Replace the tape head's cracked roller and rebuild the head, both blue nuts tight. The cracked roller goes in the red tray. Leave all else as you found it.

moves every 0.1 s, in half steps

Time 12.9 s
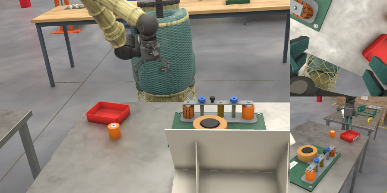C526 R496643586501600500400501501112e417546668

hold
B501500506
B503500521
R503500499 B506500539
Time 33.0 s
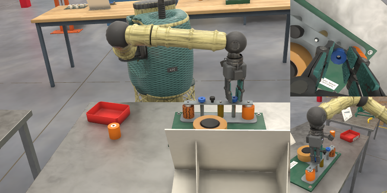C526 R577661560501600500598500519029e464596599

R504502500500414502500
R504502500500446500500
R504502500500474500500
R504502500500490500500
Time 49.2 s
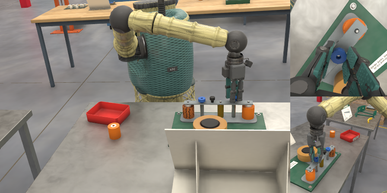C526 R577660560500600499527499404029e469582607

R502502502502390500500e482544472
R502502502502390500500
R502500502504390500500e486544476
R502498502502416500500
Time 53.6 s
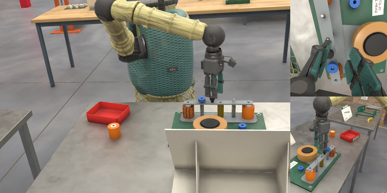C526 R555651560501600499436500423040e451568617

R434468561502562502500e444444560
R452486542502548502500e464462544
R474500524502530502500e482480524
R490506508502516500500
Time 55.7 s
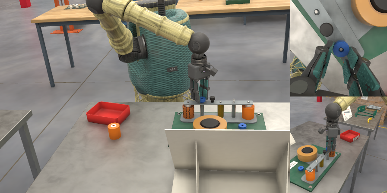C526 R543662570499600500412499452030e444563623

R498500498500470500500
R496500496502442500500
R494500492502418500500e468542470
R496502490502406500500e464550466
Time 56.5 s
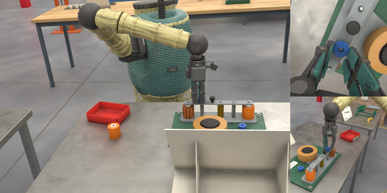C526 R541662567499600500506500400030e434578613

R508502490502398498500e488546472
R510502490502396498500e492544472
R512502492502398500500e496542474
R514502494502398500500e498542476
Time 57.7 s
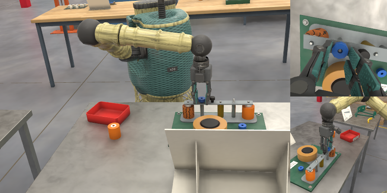C526 R544662564500600500592500460036e432591605

R490498510498608500500e498462522
R490500512498608500500e504460524
R494500512500608500500e508456526
R496498514500610500500e512454528
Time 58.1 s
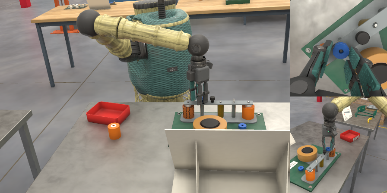C526 R542662566500600500535500406036e433582611

R498496514498610500500e516452530
R502498514498610500500e522450530
R504498514500608500500e528450532
R506500512500608500500e534448534
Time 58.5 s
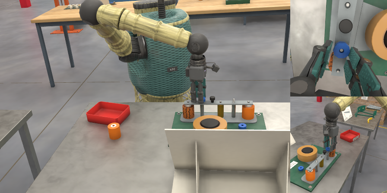C526 R542662569500600500455500411036e437571617

R510500510500610500500e540448536
R512498508498612500500e546448538
R514498506498614500500e552448542
R514498504498614500500e558448544
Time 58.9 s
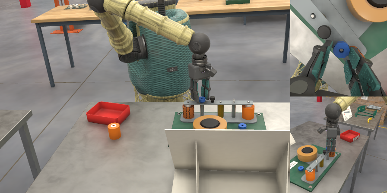C526 R545662571500600500404500473036e447560625

R514498500500614500500e564452543
R510498500500584500500e548466532
R506498500498542500487
R498500500500492500500
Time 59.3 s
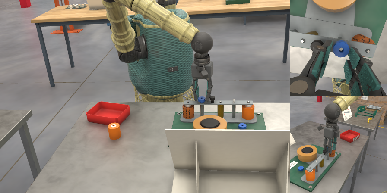C526 R547662571500600500406500533036e457553632

R494500502500448500500
R490500500500414500500e446538464
R486500498502390500500e434552455
R486500496502382500500e436558453
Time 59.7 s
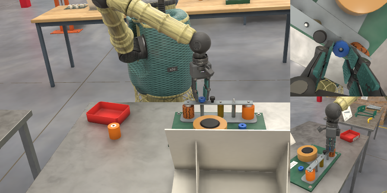C526 R545662571500600500402500478031e448559626

R488502494502382500490e444558454
R492502490502386500500e454558458
R494502490502388500500e460556460
R498502488502388500500e466556462
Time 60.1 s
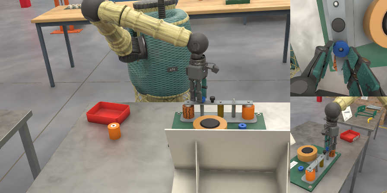C526 R542661569499600499452499412031e437571618

R500502488502390500500e474556464
R504502488502390500500e480554466
R506502488504388500500e486552468
R510502490504390500500e490550470
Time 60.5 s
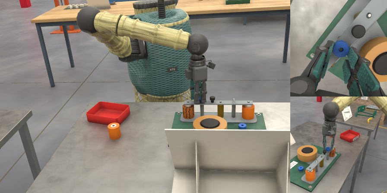C526 R541661566499600499531499405031e433581611

R512502492504392500500e494550470
R514502494502394500500e498546472
R516502496502392500500e502542476
R518502498504392500500e506540478
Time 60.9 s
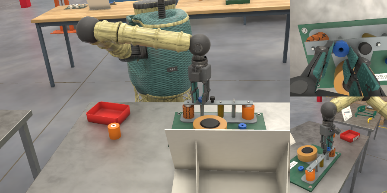C526 R543661563500600499590500456031e432591606

R514502500504416500500e506532482
R510502502502450500500e504520488
R506502504500476500500
hold
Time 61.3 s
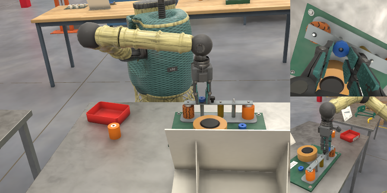C526 R545661563500600500600500497031e432595603

hold
R500502504500528500510
R496502504500560500505e500480510
R492502506500586500500
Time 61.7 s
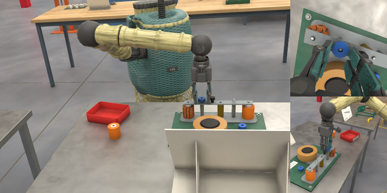C526 R545661563500600500597500477039e432593604

R488500506498602500500e498466520
R488498508498606500500e498464522
R492498512500606500500e502462522
R494498512500606500500e506458524
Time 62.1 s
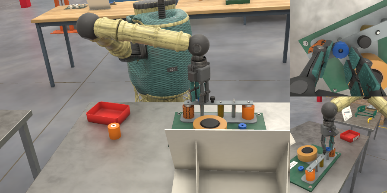C526 R542662565500600500554500416036e432585609

R496498514498608500500e510454526
R498498514498610500500e516452528
R502498514500610500500e522452530
R504500514500608500500e526452532
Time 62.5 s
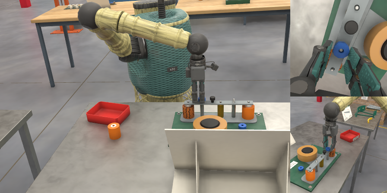C526 R542662568500600500476500403036e435575615

R506500512500608500500e532450534
R508498510498610500500e538448536
R512498508498612500500e544446538
R514498508500614500500e550446540
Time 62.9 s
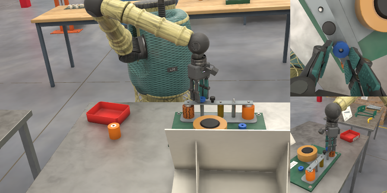C526 R544662570500600500412500452036e443564623

R514498504500614500500e558448542
R514498500498616500500e562450543
R512498500498588500500
R506498500500546500487
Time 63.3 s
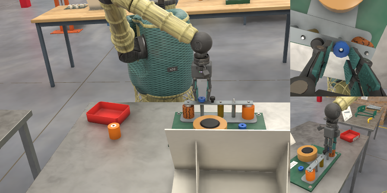C526 R547661571500600500404500528036e456554631

R498500500500496500500
R492500500500454500500
R490500500500418500500e448538464
R486500498502392500500e434552455
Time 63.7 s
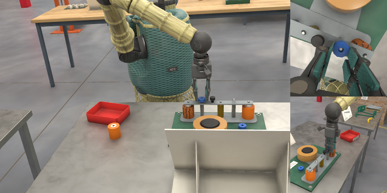C526 R545661571499600499400499501030e451557628

R486502496502384500500e438556455
R488502494502384500490e446558456
R492502490502384500500e452558458
R494502490502388500500e462556460
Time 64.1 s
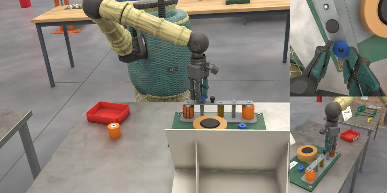C526 R542661569499600500434499425030e439569619

R496502488502390500500e468554464
R500502488502390500500e474554466
R502502488502388500500e480554466
R506502488502388500500e484552468
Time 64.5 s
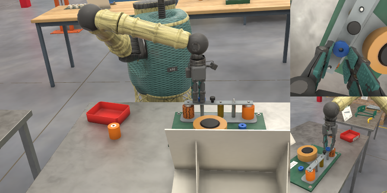C526 R541661566499600499509499400030e433579612

R508502488502390500500e488550470
R510502490502392498500e494548472
R512502492504392498500e496546474
R514502494502392500500e502542476
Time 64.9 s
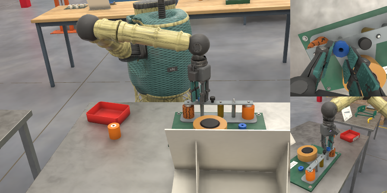C526 R543661564500600499578500437030e431589607

R516502496502390500500e504542476
R514502500502412500500e506532482
R510502502502446500510e504518490
R504502502500494500506e500504498
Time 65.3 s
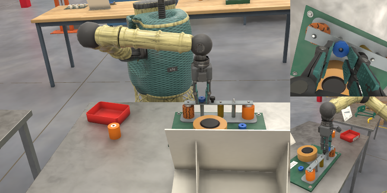C526 R545661563500600500600500494035e432595603

R498502502500538500500e500490504
R492500504500572500500
R490498506500592500500e498468518
R490498508500602500500e498468520
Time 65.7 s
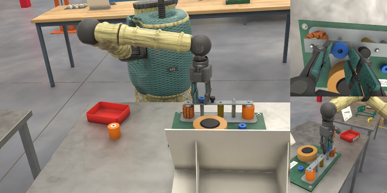C526 R544661564500600500587500450036e432591606

R490500508498604500500e500464522
R492498510498604500500e504458524
R494498514500606500500e508456524
R496498514500608500500e512454526
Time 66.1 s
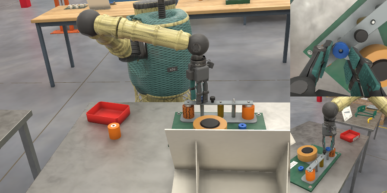C526 R542661566500600500527500404036e433582611

R500500512498610500500e516452530
R504498514498608500500e522452530
R506498514500608500500e528450532
R508498512500610500500e534448534
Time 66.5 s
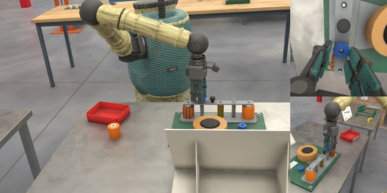C526 R542661569500600500448500415036e437571617

R510498510498610500500e540450536
R512498508498612500500e546448538
R514498506500614500500e552448540
R514498502500616500500e560448544
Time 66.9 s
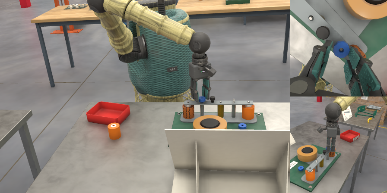C526 R545661571500600500402500481036e447560625

R512498500498604500500e558456542
R510498500498568500500e538472528
R502500500500522500487
R496502500500474500500
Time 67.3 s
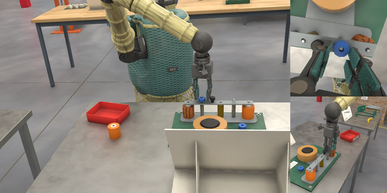C526 R547661571500600500405500532035e455554631

R492500500500434500500
R488500500502404500500e444544460
R486500498502386500500e436556453
R488500494502382500500e442558454
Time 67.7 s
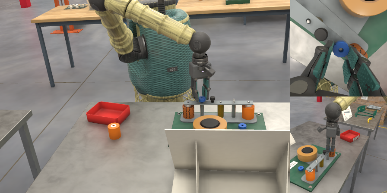C526 R544661571500600500405499469031e445562624

R490500492502384500490e450556458
R492502490502388500500e458556460
R496502488502390500500e464554464
R498502488502390500500e472554466
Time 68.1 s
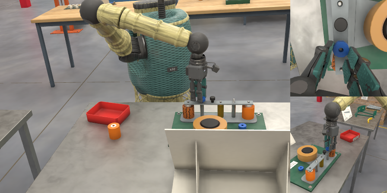C526 R542661568499600499459499409031e436573616

R502502488502390500500e476554466
R504502488502392498500e482552468
R506502488502394498500e488548472
R510502490502394500500e494548472
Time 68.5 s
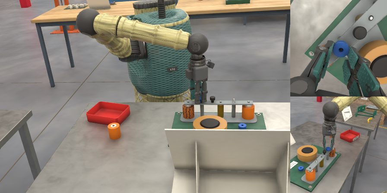C526 R542661565500600499538499407031e432584610

R512502492502396500500e498544474
R514502494504394500500e502542474
R516502496504392502500e506542476
R516502498502398502500e508538478
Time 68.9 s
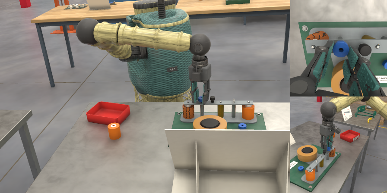C526 R544661563500600499592500461031e431592605

R514502500502426500500
R508502502502460500500
R506502502502484500500
hold
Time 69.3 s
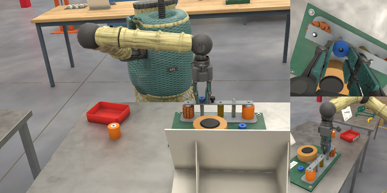C526 R545661563500600500600500497031e432596603

hold
R500502504500528500510
R496502504500560500505e498482510
R492500506500586500500
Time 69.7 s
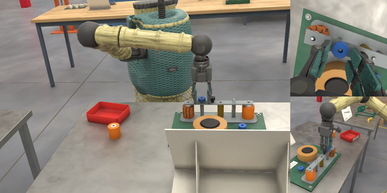C526 R545661563500600500597500477040e432594604

R488498506498598500500e498468518
R490498508498604500500e498466520
R492500510500604500500e502464520
R494500512500604500500e506458524
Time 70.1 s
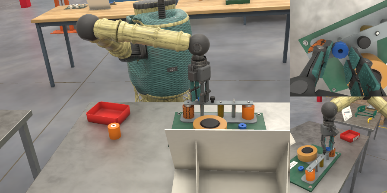C526 R542661565500600500555500417036e432586608

R496498512498608500500e510454526
R498498514498608500500e512454528
R500498514500608500500e518452528
R504498514500608500500e524452530
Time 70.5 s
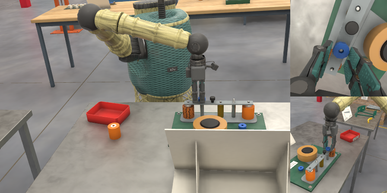C526 R542661568500600500478500402036e434577614

R506498512500610500500e530450532
R508498512498610500500e534448534
R510498510498610500500e542448536
R514498506500612500500e548448538
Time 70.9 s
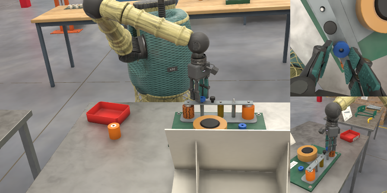C526 R544661570500600500414500450036e442565621

R514498504500616500500e556448542
R514498500498618500500e562448543
R512498500498592500500e550462536
R508498500500550500487
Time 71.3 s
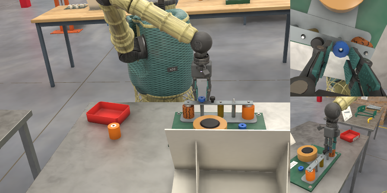C526 R547661571500600500404500527036e454555630

R500502500500502500500
R494502500500458500500
R490500500500420500500e450536466
R488502498502394500500e438550457
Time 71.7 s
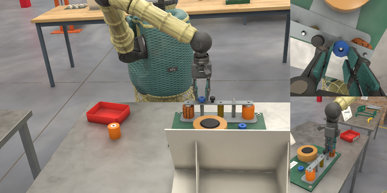C526 R546661571499600500400499504030e450558627

R486502496502382500500e438556455
R488502492502382500490e446558456
R492502490502384500500e454558460
R494502488502386500500e462556462
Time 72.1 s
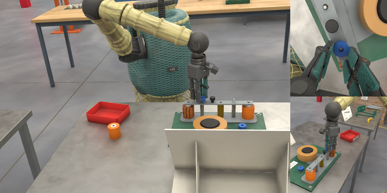C526 R542661570499600500432499427030e439569619

R496502488502388500500e468554464
R500502488502390500500e474554466
R502502488502390498500e480552468
R506502488502390498500e486550470
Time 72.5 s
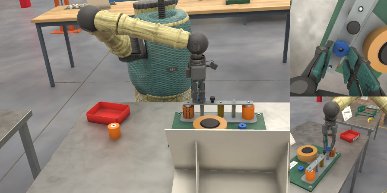C526 R541661567499600500507500400030e433580612

R508502488502392500500e490548472
R512502490502394500500e494548472
R514502492502394500500e498544474
R516502494502392500500e500542476
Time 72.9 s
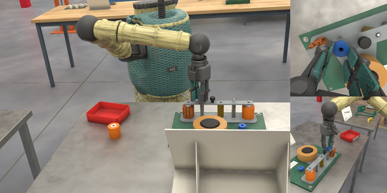C526 R543661564499600499575500434030e431589606

R516502496502392500500e502540478
R516502500504406500500e504534482
R512502502502440500500e504524488
R506502502502482500510e502508496
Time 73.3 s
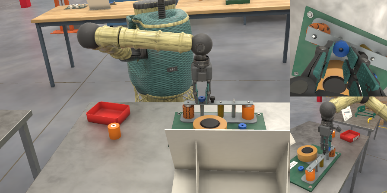C526 R545661563500600499600500492030e432596603

R500502504500528500506
R494502504500564500500e496480510
R490500506500588500500
R488500506500600500500e496466520
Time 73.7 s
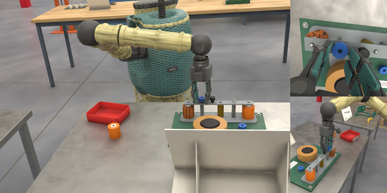C526 R544661564500600500589500454036e432592605

R490498508498604500500e498464522
R492498510498604500500e500464522
R494498512498606500500e504460524
R496498514500606500500e508456526
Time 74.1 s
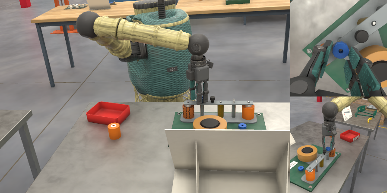C526 R542661566500600500531500405036e432584610

R500498514500604500500e514454526
R502498514498606500500e518452528
R504498514498608500500e524452530
R508498512500610500500e530450532
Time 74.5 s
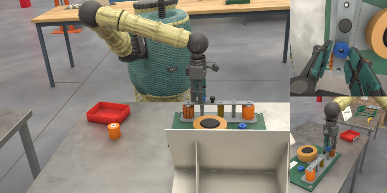C526 R542661569500600500453499412036e436573616

R510498510500610500500e536450534
R512500508498612500500e544448536
R512498506498612500500e548448540
R514498502498616500500e556448542
